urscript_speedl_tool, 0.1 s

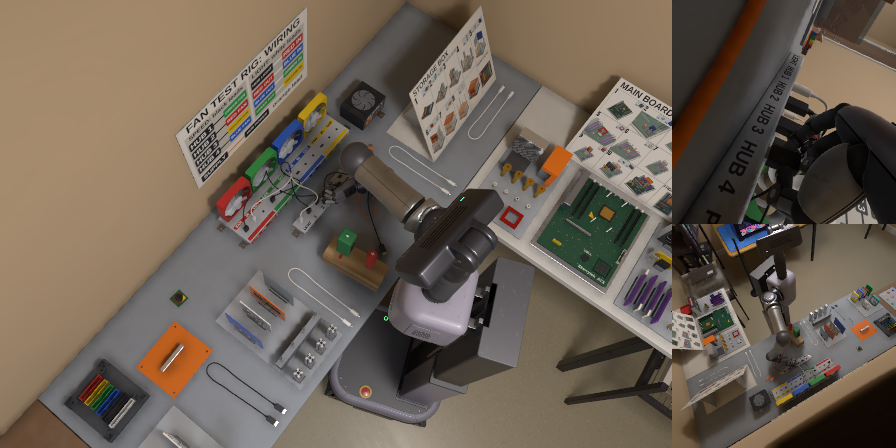R 34 1610 741, -78 46 43, -54 -14 -83, 1, tips 10 33 88, 14 55 92, 6 37 53, -9 37 46. Base. Camera 2443, 4 93 36, 100 -5 0

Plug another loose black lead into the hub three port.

speedl(in_tool([0.004, -0.003, -0.001, 0.37, 0.00, 0.27]), a=5)
rq_move(255)
set_thumb([0.000, 0.000, 0.000])
set_index([0.000, 0.000, 0.000])
set_middle([0.000, 0.000, 0.000])
set_ring([0.000, 0.000, 0.000])
set_base([0.000, 0.000, 0.00])
